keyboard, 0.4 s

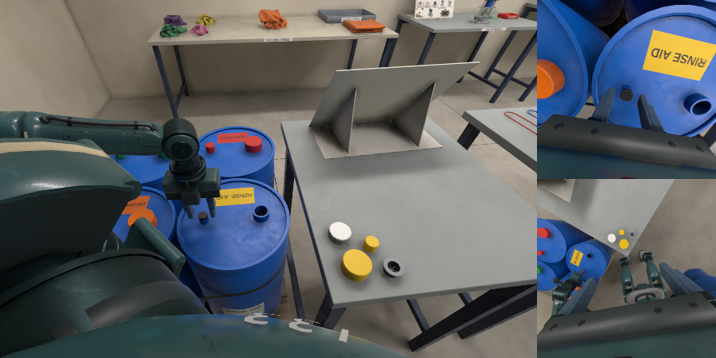R 212 22 242, 0 100 0, 77 0 -64, 110. L -161 462 364, 0 100 0, 100 0 8, 41. Base. Head 40 44. Camera 499, 0 69 72, 100 0 0

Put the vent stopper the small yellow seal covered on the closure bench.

L> f5 w1 x40
